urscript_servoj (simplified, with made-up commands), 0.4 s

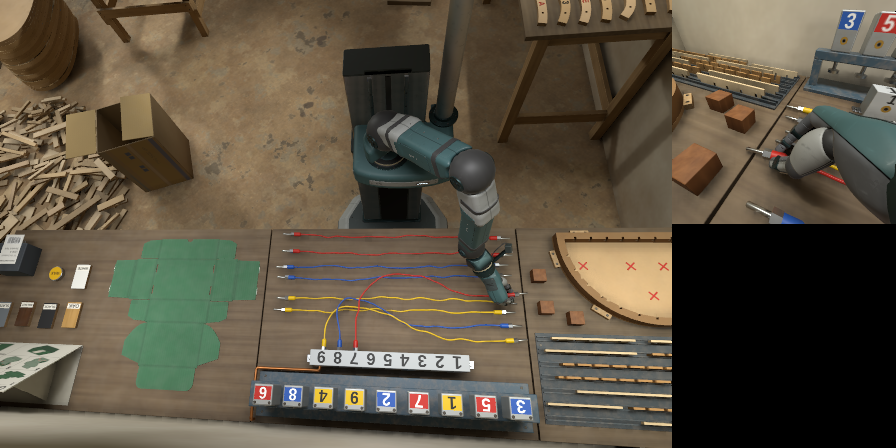R joints -40 55 119 -42 51, 449 378 15, -4 58 -81, 100 3 -3, 0, tips 16 36 125, 17 59 126, 6 43 72. Torso joints 700. Base. Camera 755 30 1388, -37 -14 -92, -5 99 -14
servoj([-0.7048, 0.9538, 2.0824, -0.7330, 0.8943])
rq_move(255)
set_thumb([0.016, 0.036, 0.125])
set_index([0.017, 0.059, 0.126])
set_middle([0.006, 0.043, 0.072])
set_torso([0.700])
set_base([0.000, 0.000, 0.0000])

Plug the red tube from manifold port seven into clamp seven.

servoj([-0.6714, 0.7049, 2.1816, -0.5446, 1.0122])
set_thumb([0.018, 0.045, 0.121])
set_index([0.018, 0.047, 0.122])
set_middle([0.006, 0.043, 0.067])
set_base([0.000, 0.000, 0.0003])
